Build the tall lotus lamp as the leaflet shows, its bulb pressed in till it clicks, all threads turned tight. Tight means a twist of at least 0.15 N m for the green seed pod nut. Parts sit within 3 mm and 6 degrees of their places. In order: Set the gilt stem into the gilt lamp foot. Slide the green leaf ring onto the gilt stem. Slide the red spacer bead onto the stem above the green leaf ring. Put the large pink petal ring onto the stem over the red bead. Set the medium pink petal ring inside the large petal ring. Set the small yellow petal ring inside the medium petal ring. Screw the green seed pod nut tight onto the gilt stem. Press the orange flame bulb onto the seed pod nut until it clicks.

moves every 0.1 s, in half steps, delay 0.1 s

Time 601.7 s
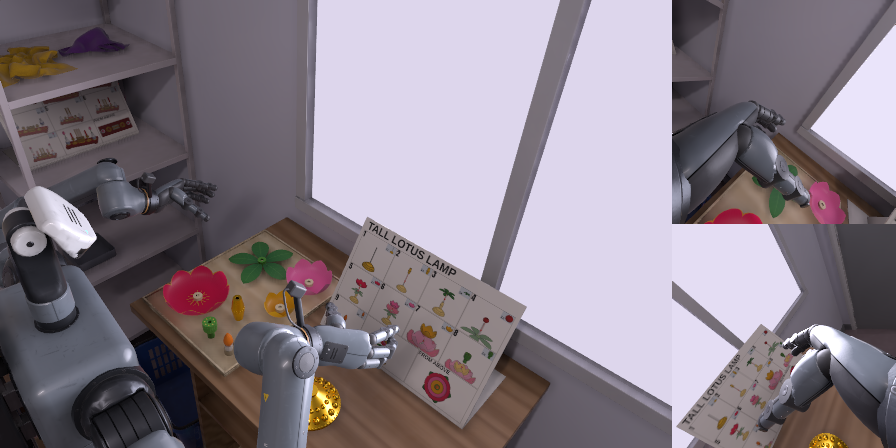C537 R518678415526542587592517465096t517487622i529606624m506607625r482607621e480716319 L429698526589546504506497400096t517513622i529394624m506393625r482393621e306709500

hold
R500496500 L500496500
R500490500e500490500 L500490500e500490500
R500480500e498480500 L500480500e500478500
R500468500e498468500 L500468500e500468498
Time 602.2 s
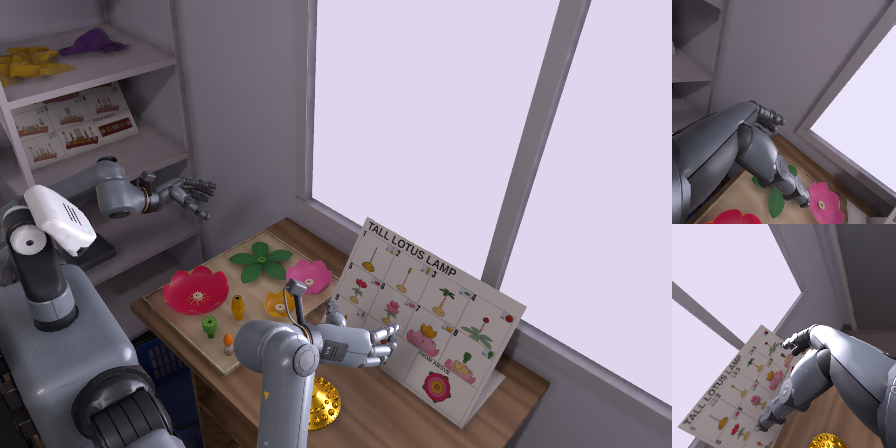C537 R519676415526542587592517465096t517487622i529606624m506607625r482607621e480715319 L429696526589546504506497400096t517513622i529394624m506393625r482393621e306708500

R498460500e500460500 L500460500e500460498
R498452500e502454500 L500452500e500454502
R500444500e506446500 L500446500e502452504
R500446500e504448500 L500446500e502452504
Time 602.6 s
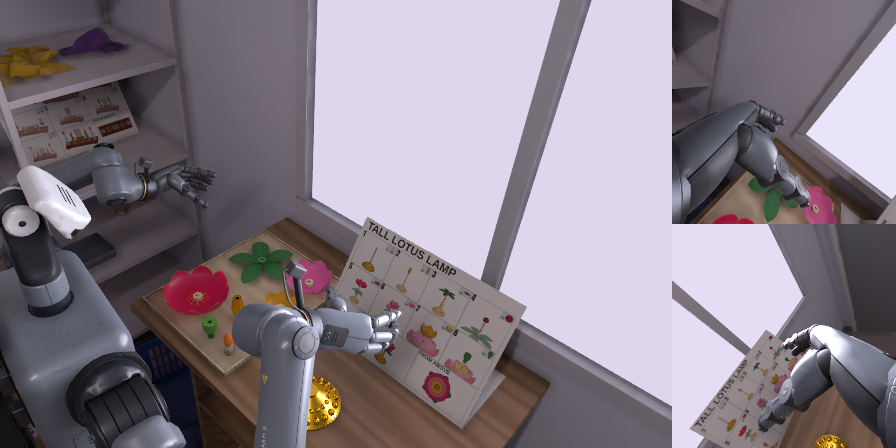C537 R518666415526541587592517465096t517487622i529606624m506607625r482607621e480707319 L429686526589545504506497400096t517513622i529394624m506393625r482393621e306699500

R500452500e502452500 L500450500e500452502
R500460500e498460500 L500458500e498458498
R500458500e500458500 L500458500e500458500
R500458500e500458500 L500460500e500458500
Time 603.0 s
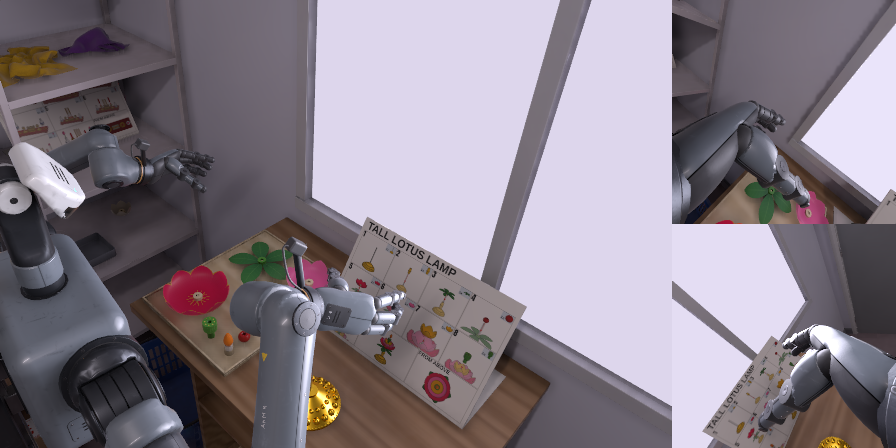C537 R518656415526542587592517465096t517487622i529606624m506607625r482607621e481696319 L429676526589546504506497400096t517513622i529394624m506393625r482393621e306689500

R500458500e500458500 L500458500e500458500
R500458500e500458500 L500458500e500458500
R500458500e498460500 L500458500e498458498
R500460498e498460500 L498460500e498458498
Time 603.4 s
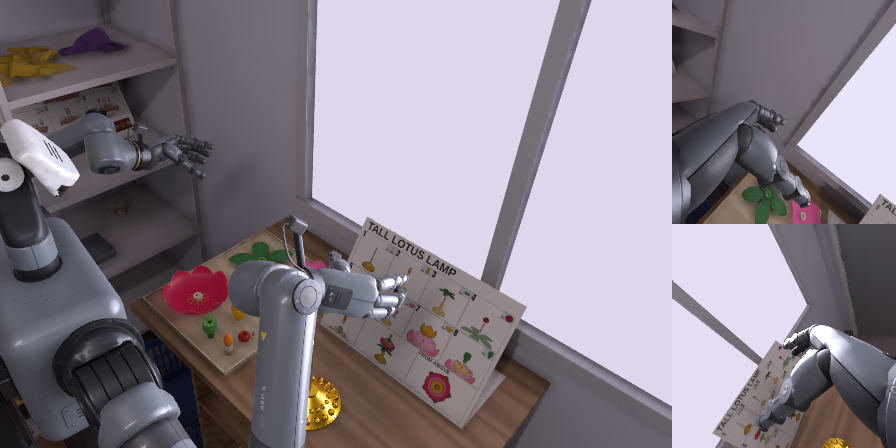C537 R518647415526542587592517465096t517487622i529606624m506607625r482607621e481686319 L429667526589546504506497400096t517513622i529394624m506393625r482393621e306680501

R500458500e500460500 L498458500e500460500
R500458500e500458500 L500458498e502460500
R500456500e500456500 L500456500e500456500
R500460500e498460500 L500460500e500458500
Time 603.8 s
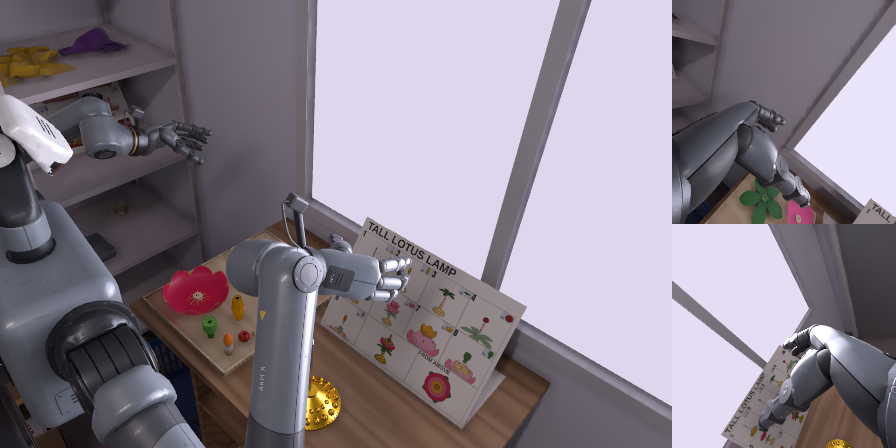C537 R518637415526542587592517465096t517487622i529606624m506607625r482607621e481677319 L429657526589546504506497400096t517513622i529394624m506393625r482393621e306671500

R500458500e500458500 L500458500e500458500
R500458500e500458500 L500458500e500458500
R500460500e498460500 L500460500e500460500
R500464500e496464500 L500464500e498460498
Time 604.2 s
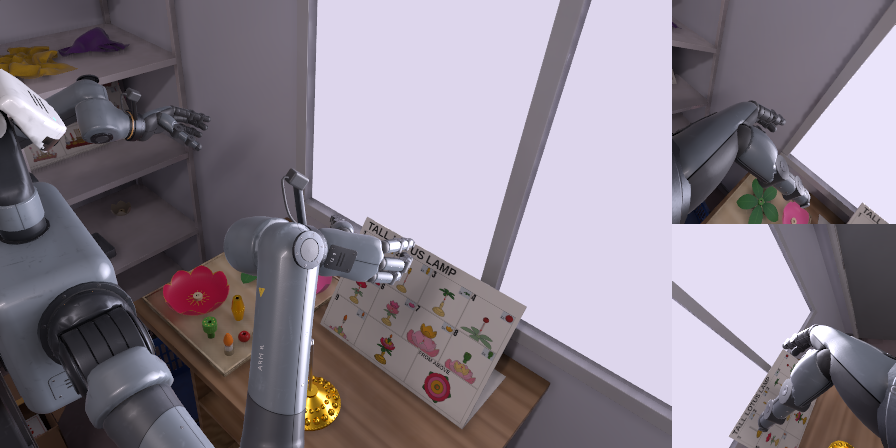C537 R518628415526542587592517465096t517487622i529606624m506607625r482607621e481668319 L429648526589546504506497400096t517513622i529394624m506393625r482393621e306661500

R500470500e494468498 L500470500e496462496
R500480500e496478498 L500480500e498474496
R500488500 L500490500e500488498
R500496500 L500496500
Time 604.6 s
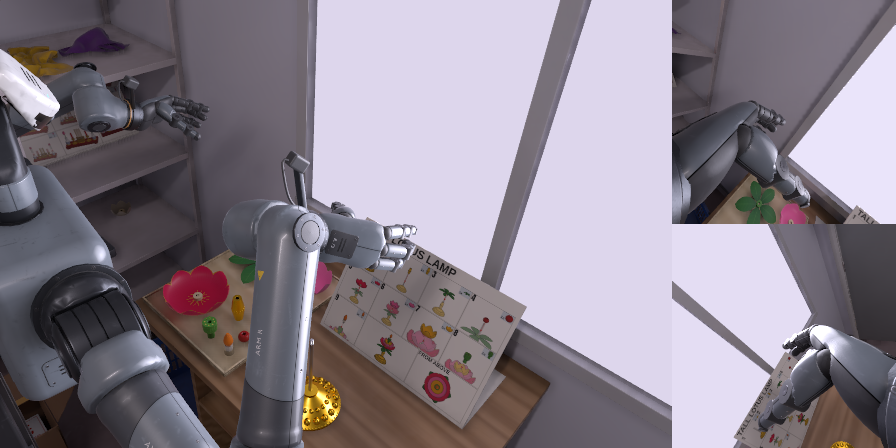C537 R518623415526542587592517465096t517487622i529606624m506607625r482607621e480661318 L429643526589546504506497400096t517513622i529394624m506393625r482393621e306654500

hold
hold
hold
B498500500
B488500500
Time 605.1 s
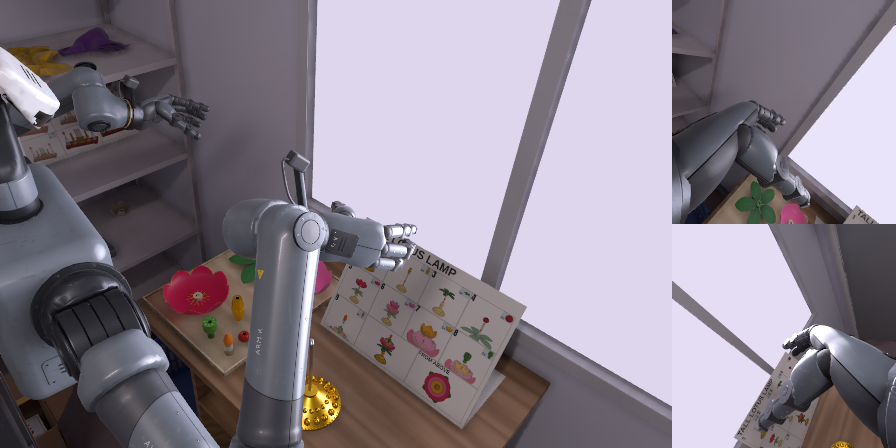C537 R519623415526542587592517465096t517487622i529606624m506607625r482607621e479661318 L429643526589546504506497400096t517513622i529394624m506393625r482393621e306654500

B472500500
B459500500
B456500500
R487492489 B463500499
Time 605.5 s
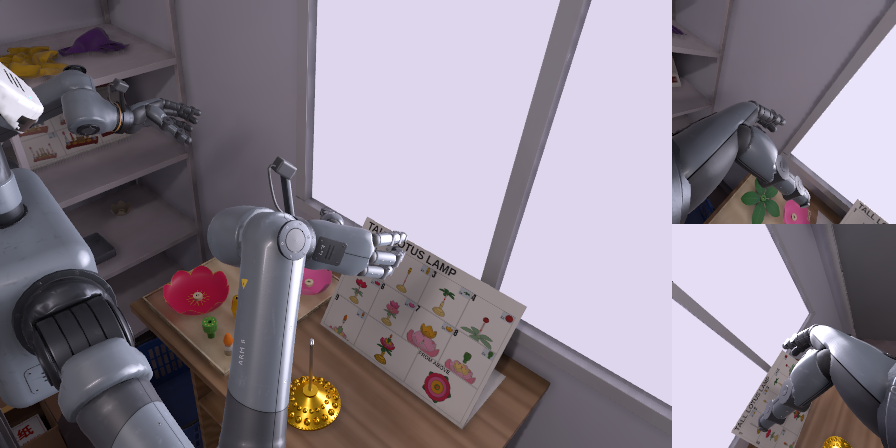C537 R512624410525542587592518465096t517487622i529606624m506607625r482607621e471661312 L423643520589546504506496400096t517513622i529394624m506393625r482393621e298654493

B477500499
hold
hold
hold
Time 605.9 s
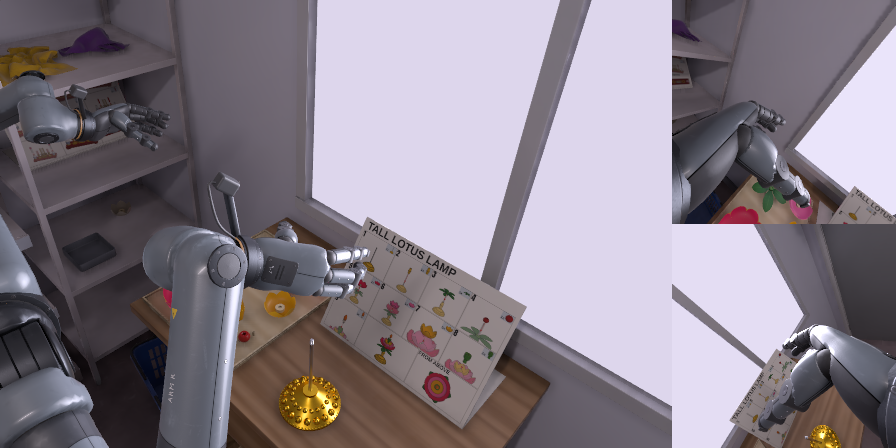C537 R500622399526541587592517465096t517487622i529606624m506607625r482607621e463661305 L411642511589545504506497400096t517513622i529394624m506393625r482393621e289654486

hold
hold
hold
hold
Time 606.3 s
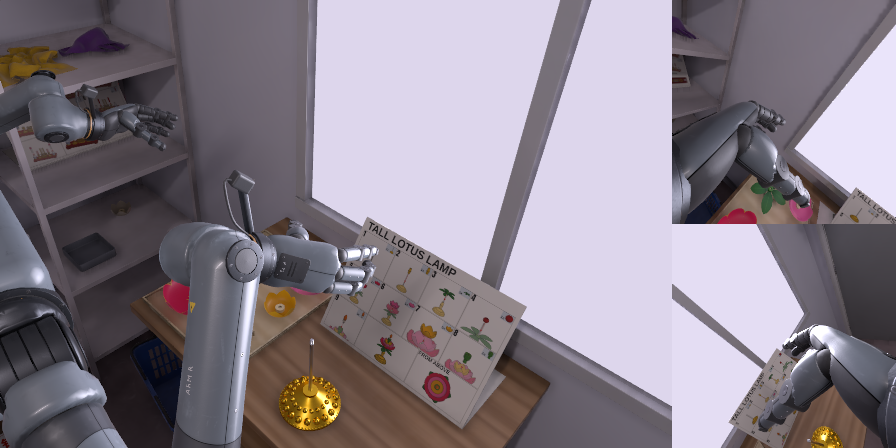C537 R502623401526542587592517465096t517487622i529606624m506607625r482607621e463661305 L413643512589545504506497400096t517513622i529394624m506393625r482393621e290654486

hold
hold
hold
hold
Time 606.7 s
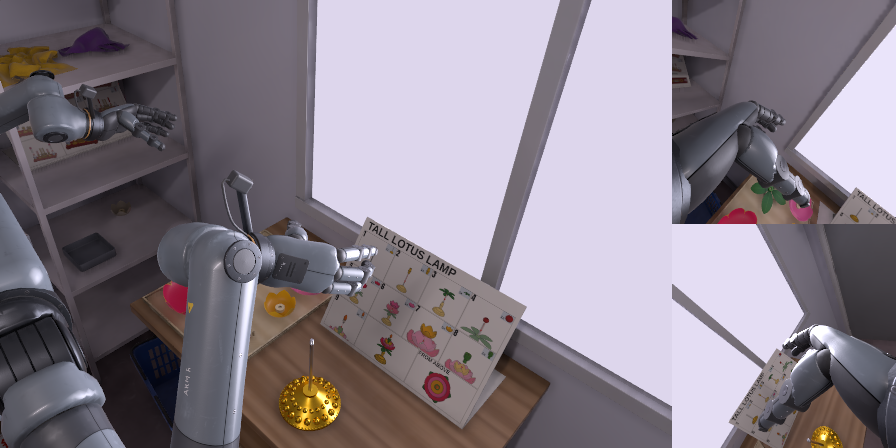C537 R503623402526542587592517465096t517487622i529606624m506607625r482607621e463661305 L414643513589546504506497400096t517513622i529394624m506393625r482393621e290654486

Lm500512501r501507501
Lm500543489r503532498
Li500501500m500559465r505561475
Lm500545456r504557450
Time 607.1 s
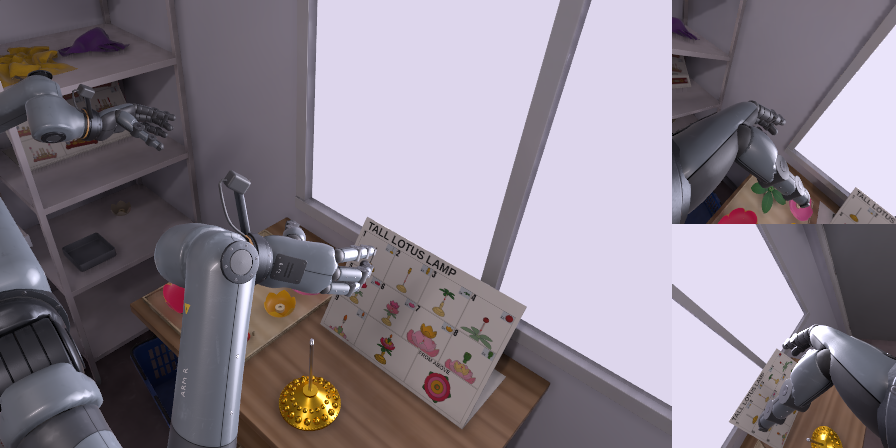C537 R502622401526541587592517465096t517487622i529606624m506607625r482607621e463661305 L413642512589545504506497400094t517513622i529394624m506410624r483404622e290654486

Lm500521465r502533453
hold
Lm500502493r500501492
Lm500501495r500500495
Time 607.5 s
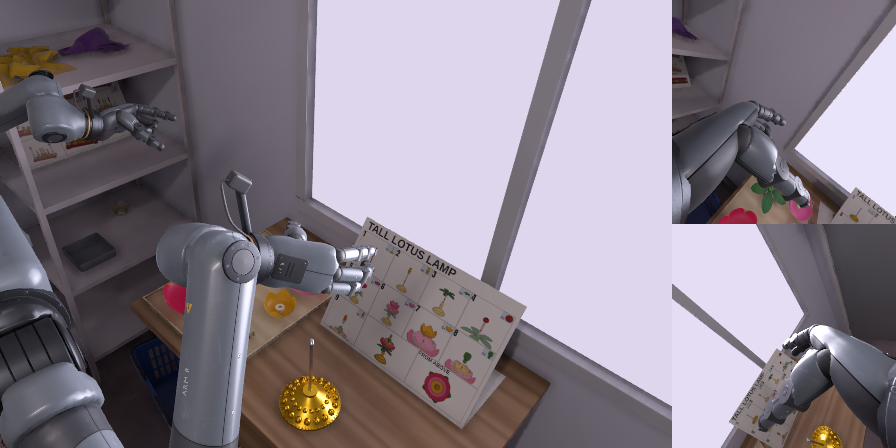C537 R502623401526542587592517465096t517487622i529606624m506607625r482607621e463661305 L413643512589546504506497400071t517513622i529395624m506455580r487460572e290654486

Lr500499496
Rr501494501
Rr503467498
Rr505439475
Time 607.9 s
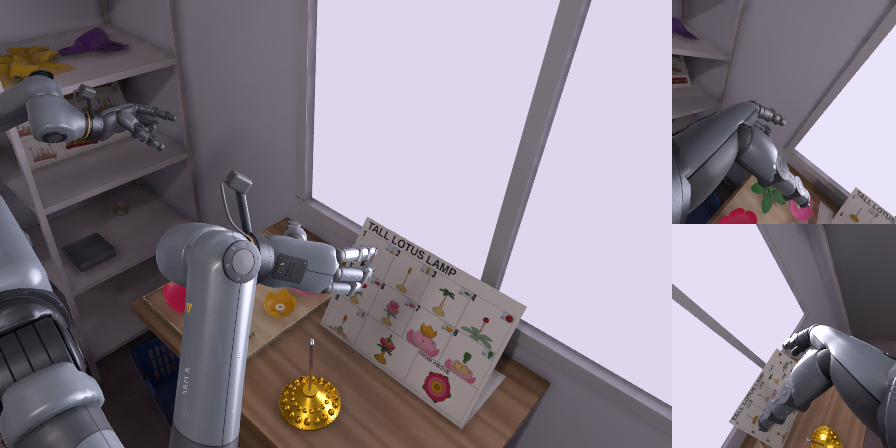C537 R502623401526542587592517465096t517487622i529606624m506607625r482606621e463661305 L413643512589546504506497400071t517513622i529395624m506456575r487460567e290654486

Rr504444454
Rr502469451
Rr500491472
hold
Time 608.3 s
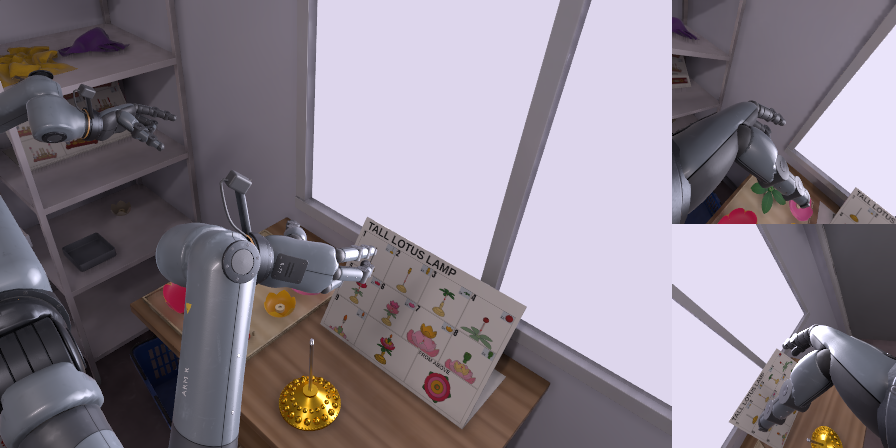C537 R502623401526542587592517465096t517487622i529606624m506607625r487541580e463661305 L413643512589546504506497400071t517513622i529395624m506456575r487460567e290654486

Rr500500495
hold
R500502502502498502500
R498504506504496506500
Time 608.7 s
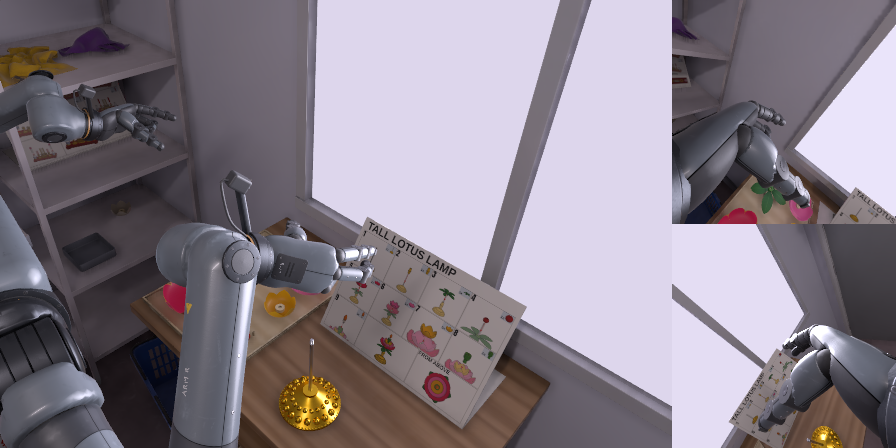C537 R502623401526542587592517465096t517487622i529606624m506607625r487540568e463661305 L413643512589546504506497400071t517513622i529395624m506456575r487460567e290654486

R496506508505496510500
R495508512509494516500e502504502
R495512516513490521500e498506502
R493512518515488525500e498510504
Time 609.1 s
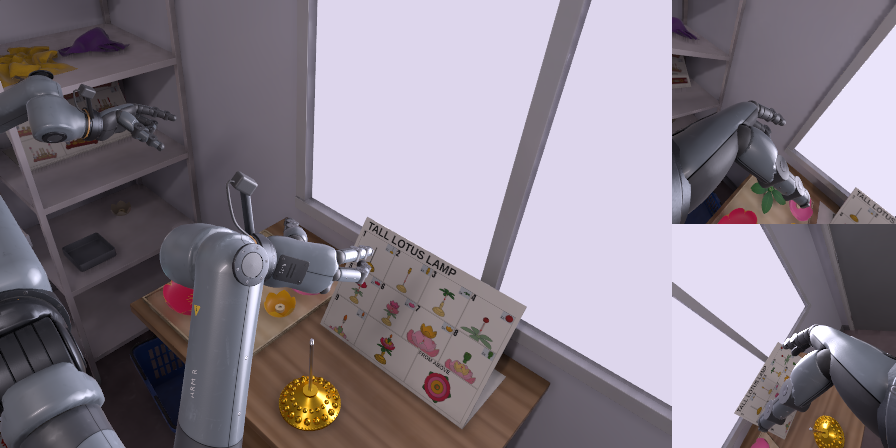C537 R501624403520539590591526469096t517487622i529606623m506607625r487540567e464662306 L413643512589546504506497400071t517513622i529395624m506456575r487460567e290654486

R491510520518486531500e500514506
R489510523522484537500e500514506
R487508523526484541500e498516506
R489504523530484546500e498520510
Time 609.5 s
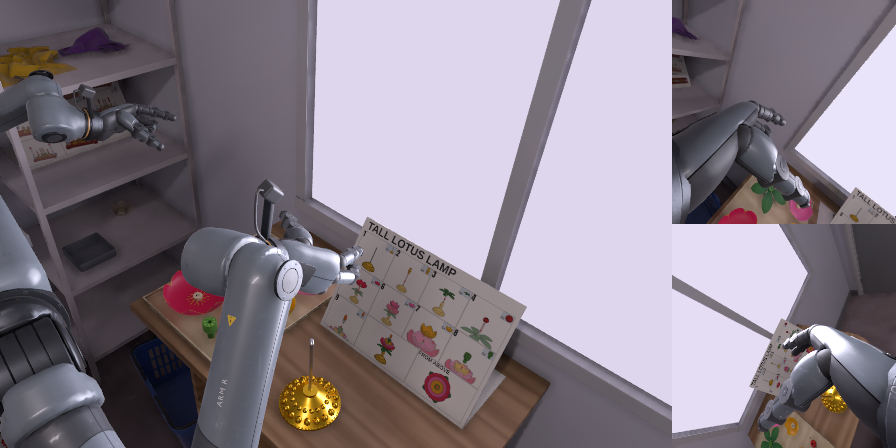C537 R499626408502529596585550483096t517487622i529606623m506607625r487540567e463664307 L413643512589546504506497400071t517513622i529395624m506456575r487460567e290654486

R491500524531484552500e499522512
R493494520535484558500e499520514
R499488516537484562500e497522512
R509482512541486568500e497524514
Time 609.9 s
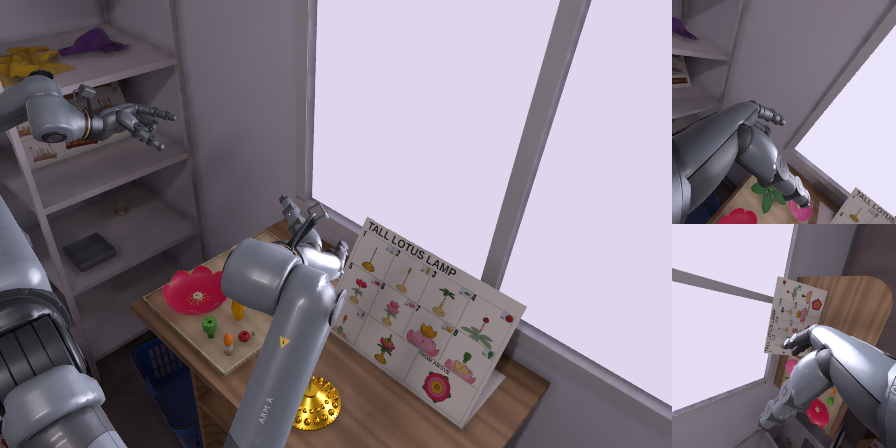C537 R496625413484502599560580508096t517487622i529606623m506607625r487540567e463669309 L413643512589546504506497400071t517513622i529395624m506456575r487460567e290654486

R520478509542488574500e497526516
R532478504544488578500e495528518
R548480496544488584500e495528520
R567488489546490590500e495528520
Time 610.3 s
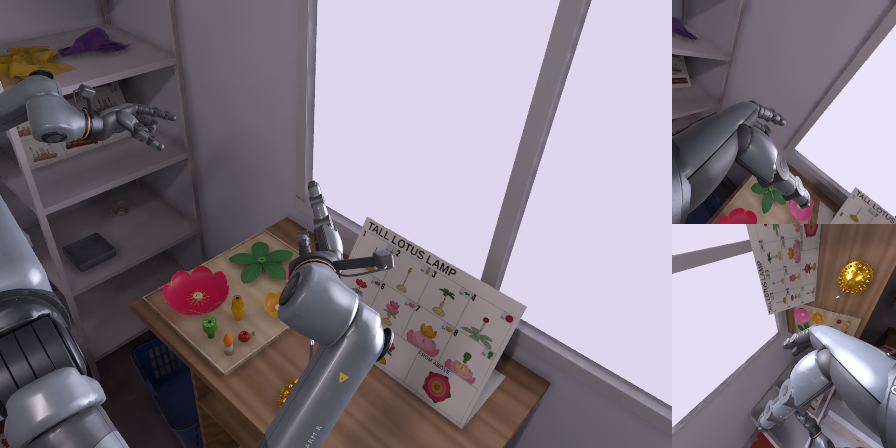C537 R500619415485462591508592539096t517487622i529606623m506607625r487540567e463674312 L413642512589546504506497400071t517513622i529395624m506456575r487460567e290653486

R585498486545492596500e493530520
R601514481545494598500e493530524
R617532476545496602500e491532524
R629558474545496606500e491532526
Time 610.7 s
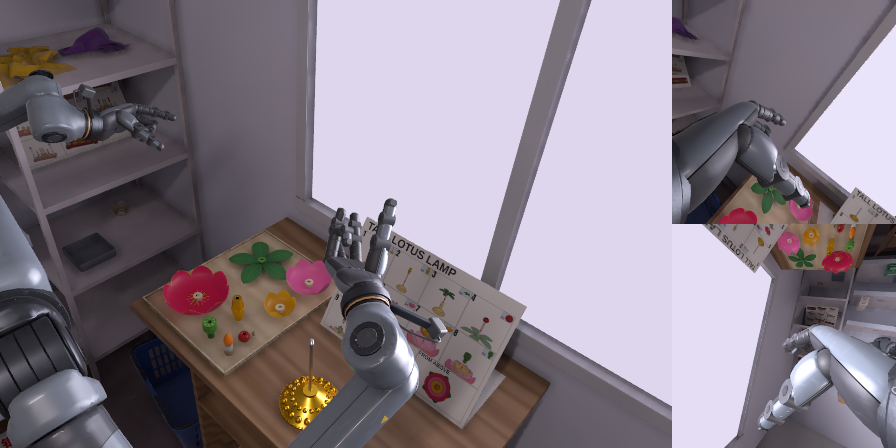C537 R519617411518434573448557564096t517487622i529606623m506607625r487540567e462680317 L413642512589546504506497400071t517513622i529395624m506456575r487460567e290653486

R635586475545496610500e491530528
R639606477544498616500e491530530
R635606483546502618500e494526532
R616578498546502614500e502518534
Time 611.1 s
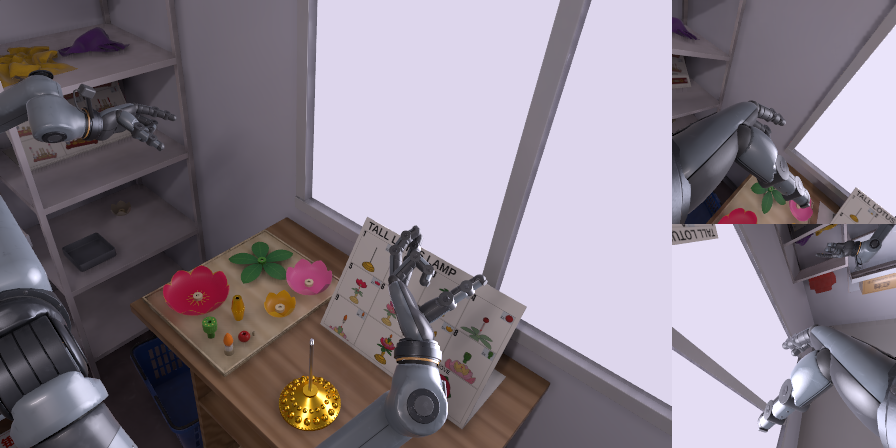C537 R551635405568451554430479568096t517487622i529606623m506607625r487540567e460686323 L413643512589546504506497400071t517513622i529395624m506456575r487460567e290654486

R585534516541502602500e508510532
R555498529534500588500
R530486532530496582500
R517486529530496578500
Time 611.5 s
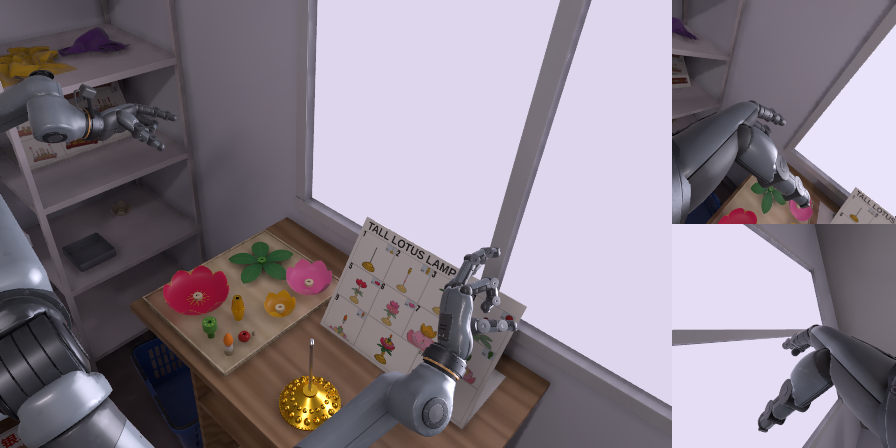C537 R572647407589499546472419552096t517487622i529606623m506607625r487540567e462688330 L413643512589546504506497400071t517513622i529395624m506456575r487460567e290653486

R505488522528498574500
R495490514526500571500e502510530
R492498506527504569500e503508528
R494522510526504575500e505504528
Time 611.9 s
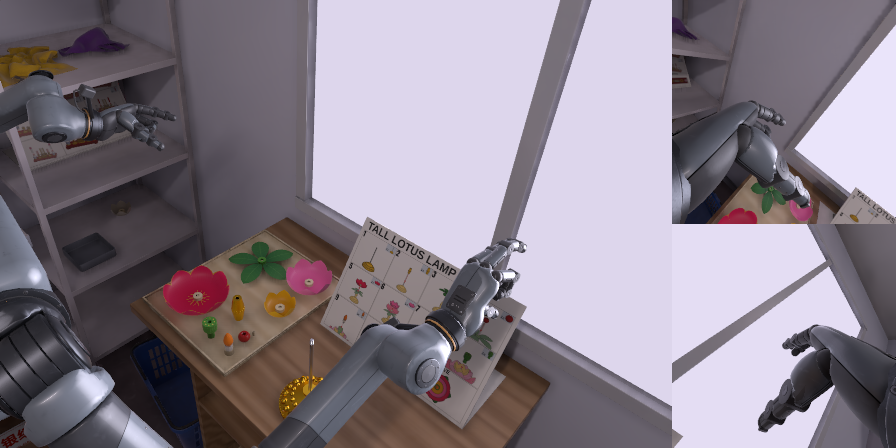C537 R573647412577537553522408532096t517487622i529606623m506607625r487540567e464689336 L413643512589546504506497400071t517513622i529395624m506456575r487460567e290653486

R499564524518496581500e513496525
R498600542508484577500e519488515
R494614550501476566500e520482505
R486604545499474554500e520478501
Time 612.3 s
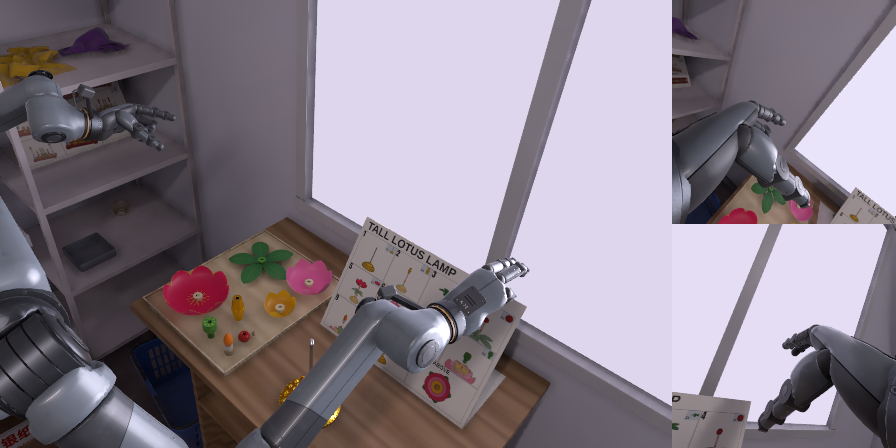C537 R571661418544565562569432523096t517487622i529606623m506607625r487540567e466689341 L413643512589545504506497400071t517513622i529395624m506456575r487460567e290654486

R476592539500472548500e518480501
R469580528500474546500e518480499
R465570516502476546500e516482497
R468560504504476544500e514482497
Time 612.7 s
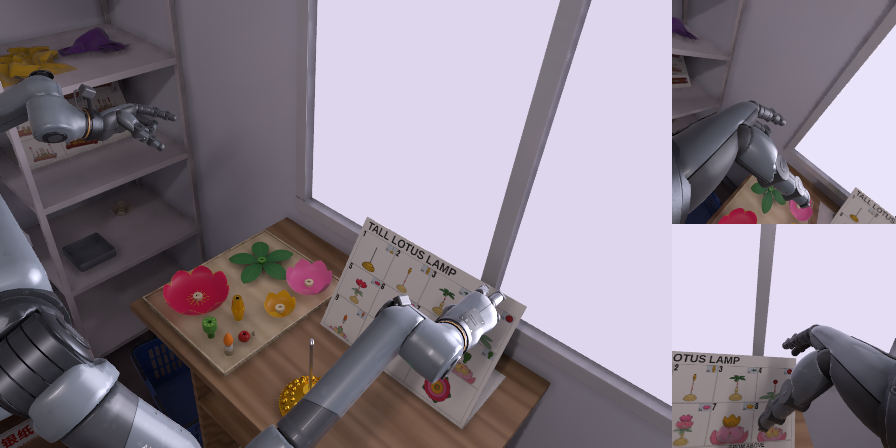C537 R565682427503575566584462538096t517487622i529606623m506607625r487540567e470684341 L413643512589546504506497400071t517513622i529395624m506456575r487460567e290653486

R466552490506478544500e510486497
R467538478508480542500e506488494
R467526472512482539500e504492492
R467514470514482535500e504492492
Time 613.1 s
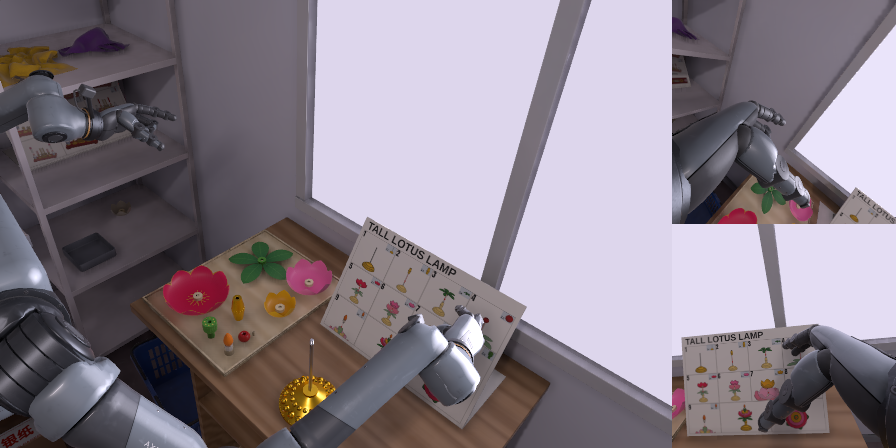C537 R556693426468567567585488552096t517487622i529606623m506607625r487540567e472681341 L413643512589546504506497400071t517513622i529395624m506456575r487460567e290653486

R470506468516482531500e502494492
R474496469519484527500e502494494
R475492471519484525500e502494494
R477488473517486521500e502494494
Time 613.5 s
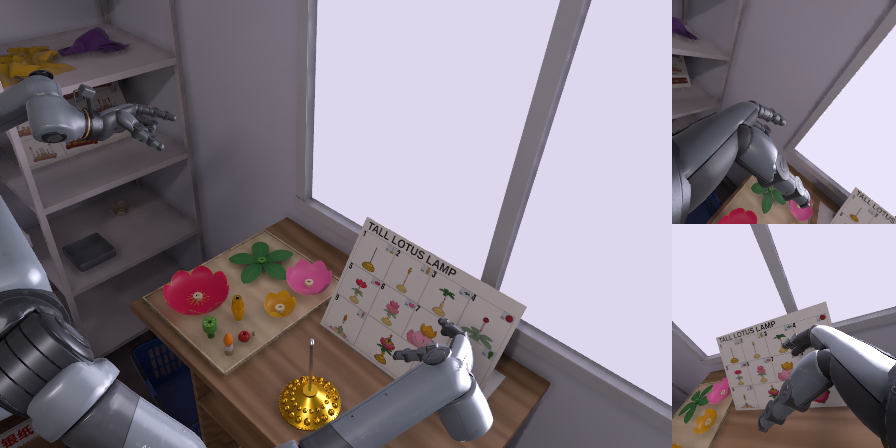C537 R549694419446548569579500562096t517487622i529606623m506607625r487540567e473680339 L413643512589546504506497400071t517513622i529395624m506456575r487460567e290654486

R479486475515488515500e500498494
R483486477515488513500e500496496
R485488481513490511500e502496498
R491488486512492507500e498496498
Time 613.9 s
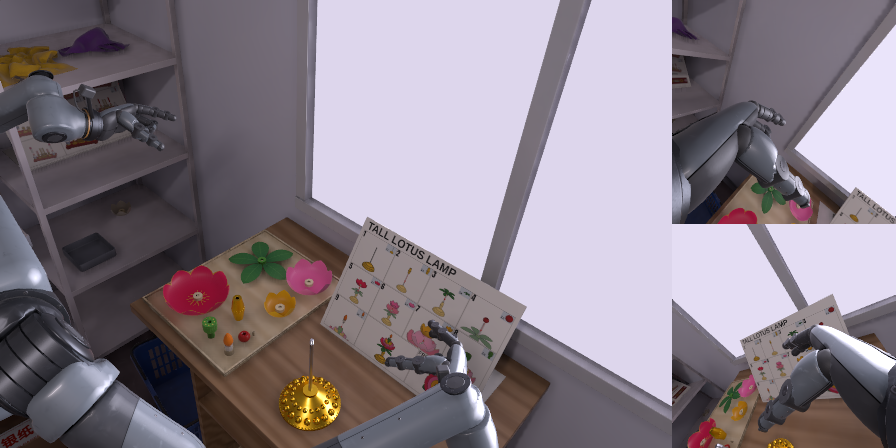C537 R544691414434532568572502569096t517487622i529606623m506607625r487540567e473680337 L413643512589546504506497400071t517513622i529395624m506456575r487460567e290654486

R493492490510494504500
R494494492506496504500
hold
hold
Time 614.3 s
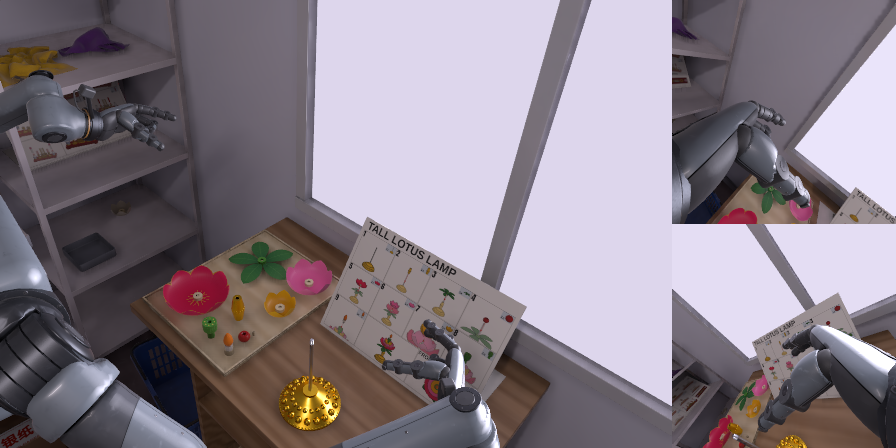C537 R542689411430525567569500572096t517487622i529606623m506607625r487540567e473679337 L413643512589546504506497400071t517513622i529395624m506456575r487460567e290654486

hold
hold
L504500494494502496500
L511502487487504489500
L519502477475508479500e500512496
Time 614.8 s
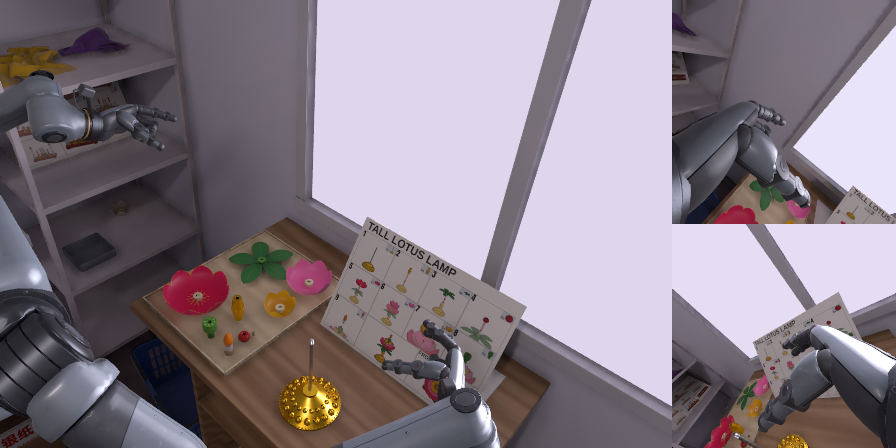C537 R542688411430524567569500573096t517487622i529606623m506607625r487540567e473679337 L414643511590544502505494400071t517513622i529395624m506456575r487460567e290654486

L526502465463510470500e502514496
L530498457452512464500e504522496
L535490450438514455500e506528496
L535480446424516448500e508532494
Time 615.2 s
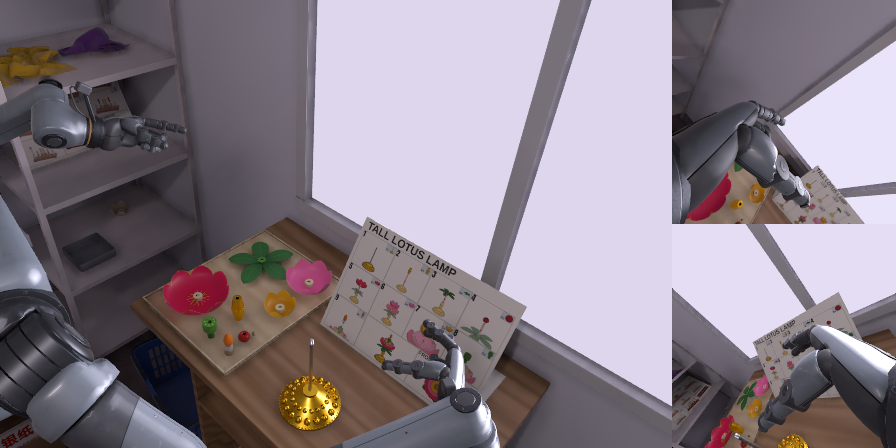C537 R542688411430524567569500573096t517487622i529606623m506607625r487540567e473679337 L420641503597519485493463407071t517513622i529395624m506456575r487460567e290657486

L531470447411516443500e510538493
L524458453397516439500e512542491
L518450465383516434500e515546489
L511444483371518433500e519546489
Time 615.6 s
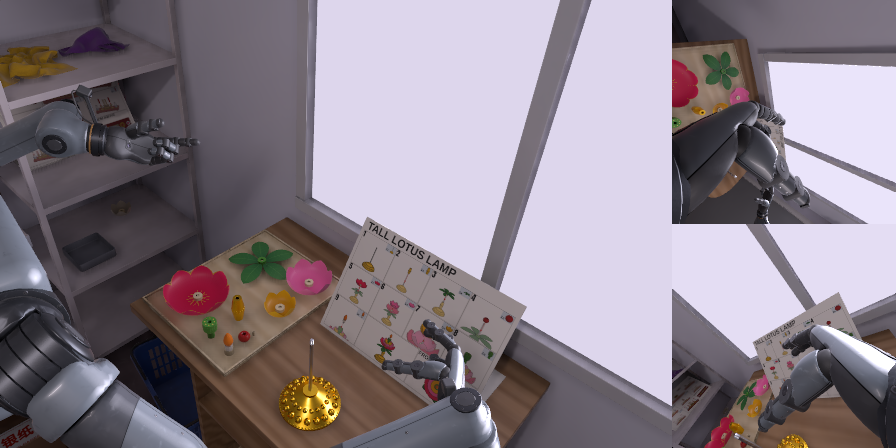C537 R542689411430524567569500573096t517487622i529606623m506607625r487540567e473679337 L426632492591463482459422453071t517513622i529395624m506456575r487460567e293665485

L504446504359520433500e523550487
L497458530351520434500e527552485
R500500500 L494476550341520434500e531554484
L497502566335522436500e535556482
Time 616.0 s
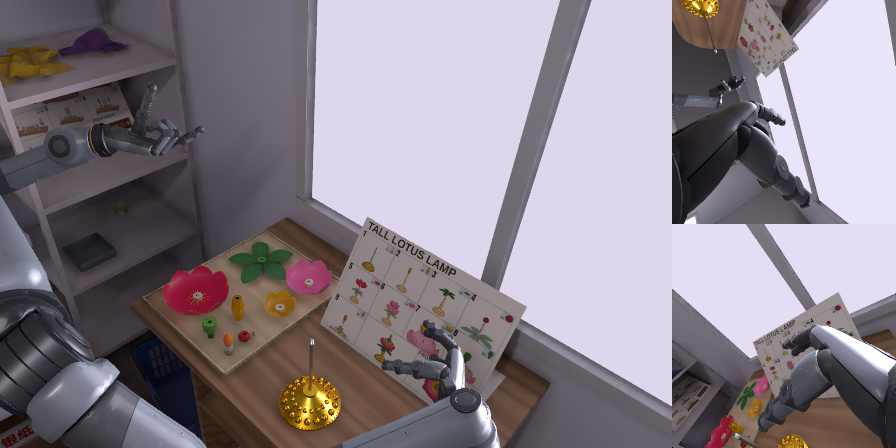C537 R542689411430524567569500573096t517487622i529606623m506607625r487540567e473679337 L426620497563431536423451541071t517513622i529395624m506456575r487460567e297675482

L502532574335522436500e539556482
L510564575335518438500e541554482
L519596567337514442500e541548482
L529624552340508446500e541544482
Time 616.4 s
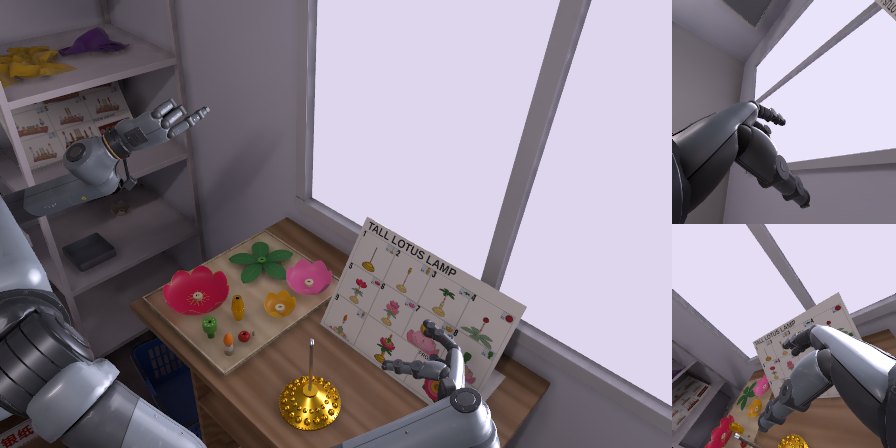C537 R542688411430524567569500573096t517487622i529606623m506607625r487540567e473679337 L426631514551489585432555548071t517513622i529395624m506456575r487460567e305686479

L537644530348500452500e543538484
L540656504358492461500e543532486
L539658482369486469500e541528490
L534654462381480480500e538524492
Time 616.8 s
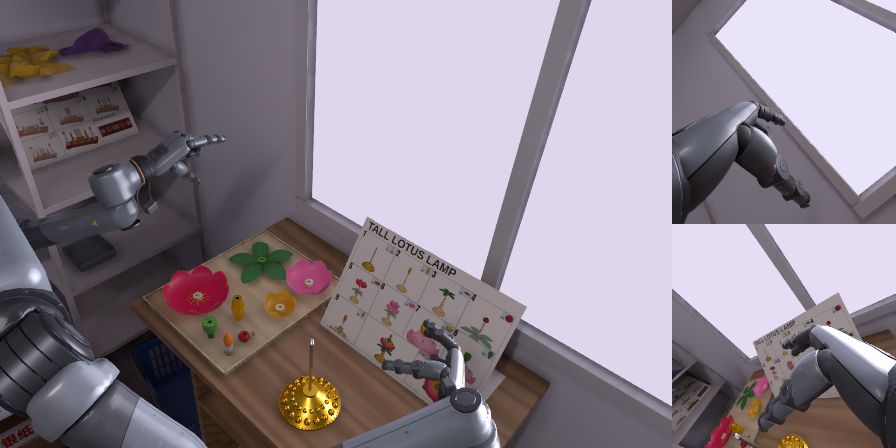C537 R542688411430524567569500572096t517487622i529606623m506607625r487540567e473679337 L435665518559557557458582461071t517513622i529395624m506456575r487460567e314694475

L527640447398478489500e536520494
L521628439412476498500e534516496
L513612435426476504500e532514498
L505596434438476507500e528510497
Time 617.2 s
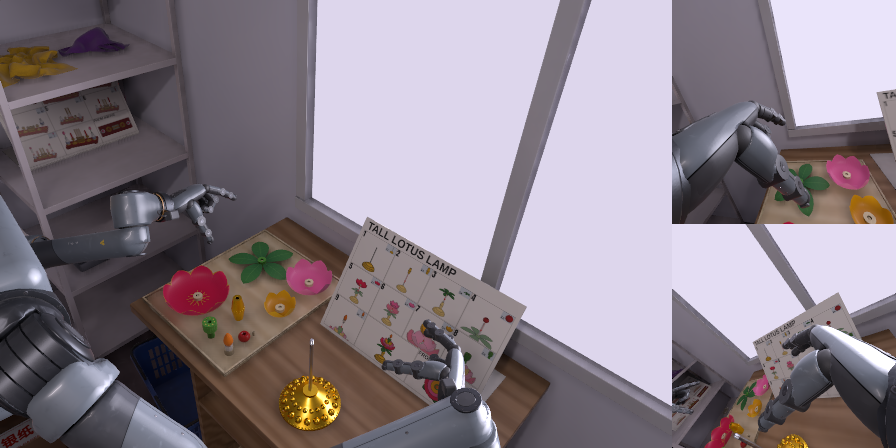C537 R542688411430524567569500572096t517487622i529606623m506607625r487540567e473679337 L440696505557581515475535410071t517513622i529395624m506456575r487460567e321699473

L501580440449478509500e524510497
L499564448461482510500e522506499
L496546458471488511500e516506499
L495530472480492507500e510504500
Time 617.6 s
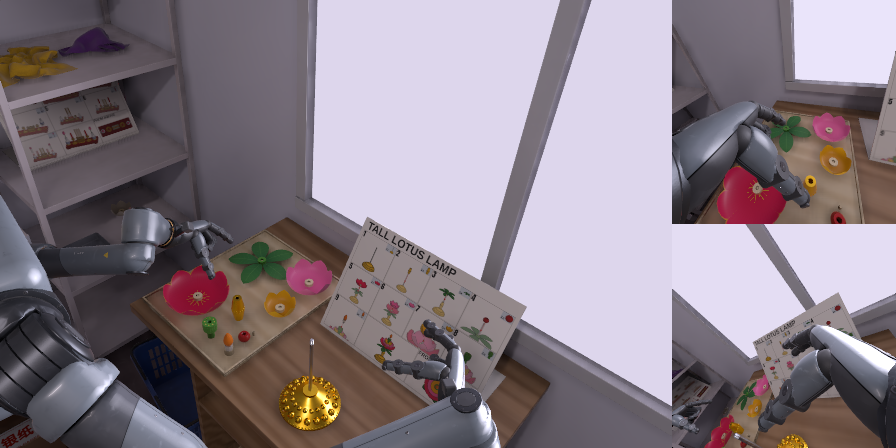C537 R542688411430524567569500572096t517487622i529606623m506607625r487540567e473679337 L440713492551586494489500401071t517513622i529395624m506456575r487460567e326701472

L497516484490494503500e506502500
L498506494496498502500
hold
hold
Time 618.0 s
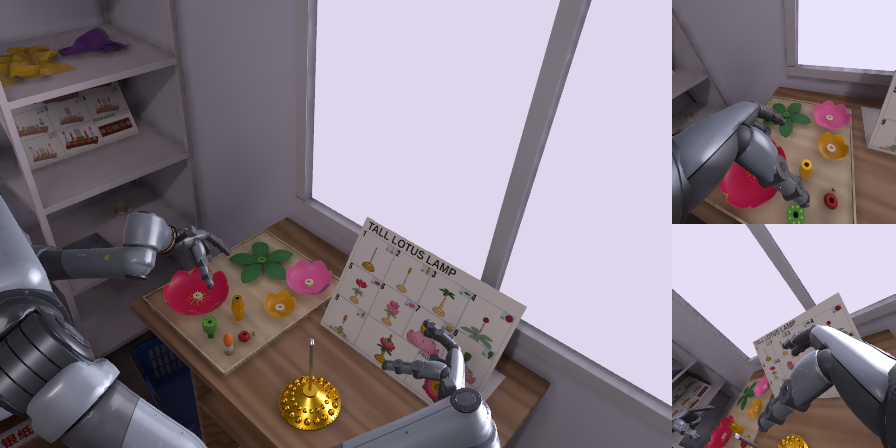C537 R542688411430524567569500573096t517487622i529606623m506607625r487540567e473679337 L439716488549587490492492401071t517513622i529395624m506456575r487460567e328701472

hold
R502506498t500505502i499495501m500494500 L486500503t500495502i499510502
R502516496t500511502i499489501m500489500 L474506505t500489502i499516500
R500542498t500511502i499489501m500488500 L486526501t500489501i499515498
R496568504t500511500i499488500m500488500 L506544498502500502500t500489500i499512492
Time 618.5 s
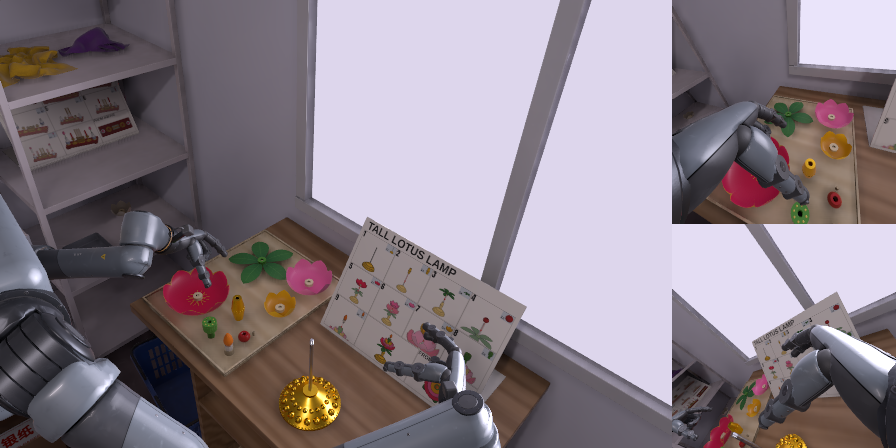C537 R542690411430524567569500572093t517492623i528600625m506602625r487540567e473679338 L437716489549587489492492401061t517508623i528404625m506456575r487460567e325701472

R489582513t500510500i499488500m500488500 L518546497t500491496i499511486
R481580521t500510500i499489500m500488500 L518534499t500488489i499511487
R468564532500502500500t500512500i499489500m500488500 L508518498t500487485i500503493
R458540540t500511500i499488500m500488500 L500506500t500490490i500499500
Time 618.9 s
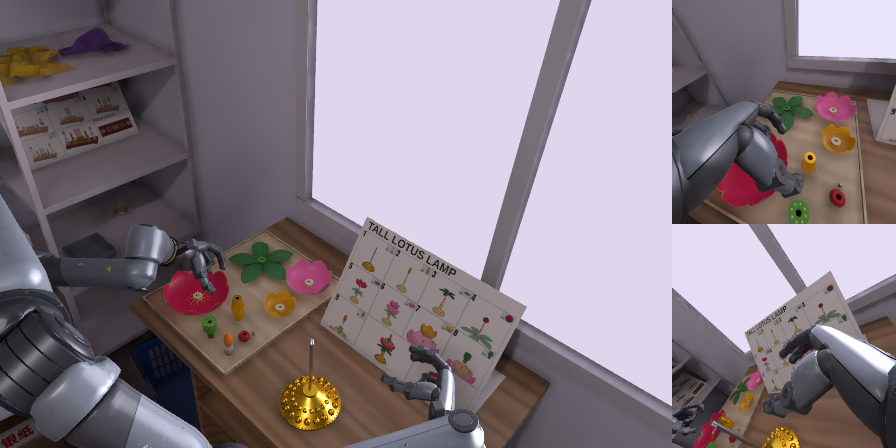C537 R540706413430524567569500572064t517505624i527585625m506586625r487540567e472683342 L439725489548587490492493401038t517493620i527422611m506456575r487460567e326702470

R460518536t500510500i499488500m500488500 Lt500493500i499508497m500500499r500500498
R471506527t500509500i499488500m500488500 Lt500502501i500502499m500499500r500500499
R487502515t500509500i499487500m500488500 Lt500499499i500502499
Rt500510500i499494500m500490500 Lt501486492i499509496m500500498r500500498
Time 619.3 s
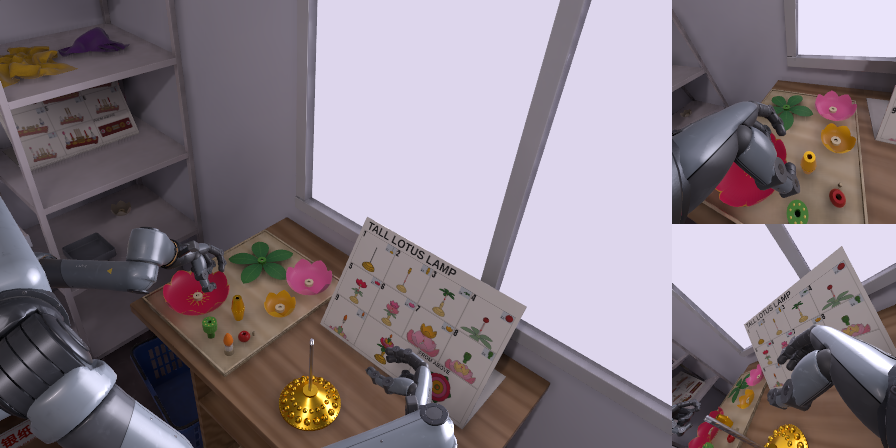C537 R532712421430524567569500572037t517518624i526571625m506572625r487540567e466689342 L439726489548587490492493401025t517484613i526427608m506456574r487460566e326702470

R500500500t500511500i499494500m500495500 Lt500499496i500499500m500500501r500500501
Rt500504499i500496499m500497499 Lt500498499i500503499m500501500r500500501
Rt501518494i499488496m500490496r500500498 Lt500507500i501493502m500500501
Rt500504500i500499500m500499500r500500499 Lt500504500
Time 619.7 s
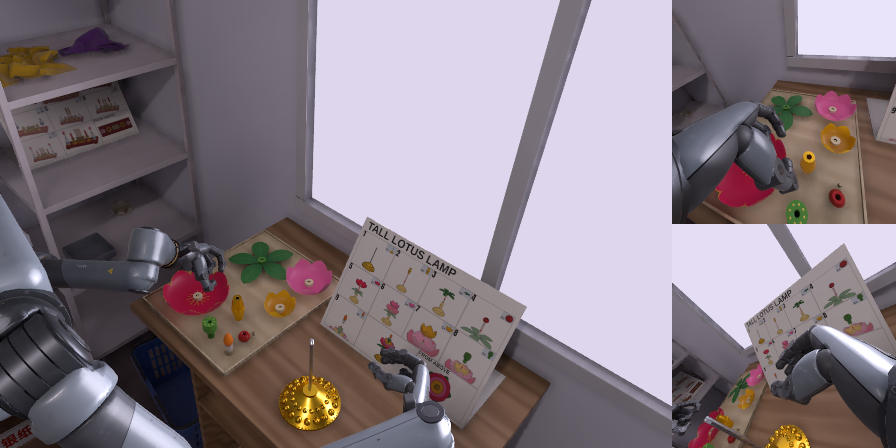C537 R532712421430524567569500572017t517529624i525562625m506562625r487540567e466689342 L439726489548587490492493401021t517480608i526428608m506456575r487460566e326702470

Rt501511497i500496499m500496499r500500499 L504506498
Rt499495502i500505502m500504502r500500501 L512520499e508500504
L522534499
L528546497
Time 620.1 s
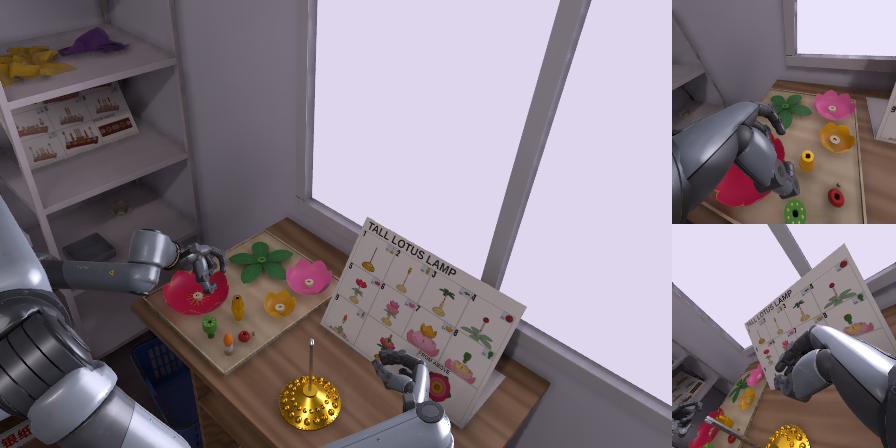C537 R532712421430524567569500572003t518538621i524557624m506558623r487540566e466689342 L440728488548587490492493401026t517483608i527424609m506456575r487460567e326702470

Ri500502500 L530552498
L530554498
L526552497
L520546497
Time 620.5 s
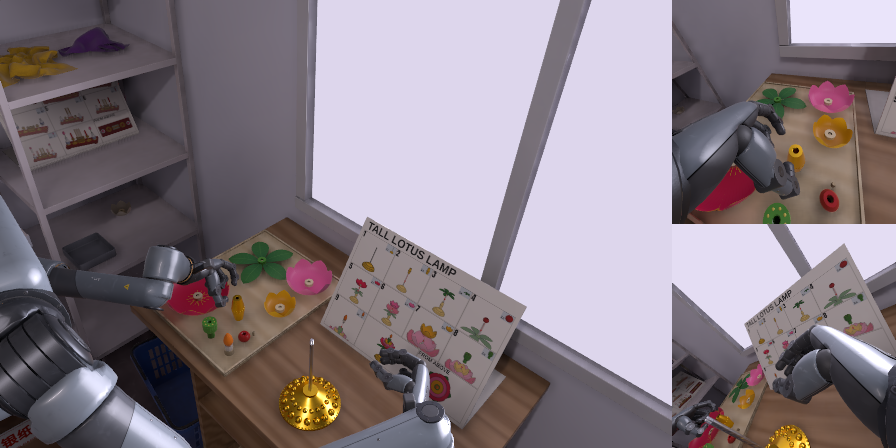C537 R532712421430524567570500572012t517532623i525561624m506561624r487540567e466689342 L447739488548587490492493401027t517483608i527424609m506456575r487460567e332704469

L514536499e510500500
L506526498e506500504
L502516500e500500502
hold
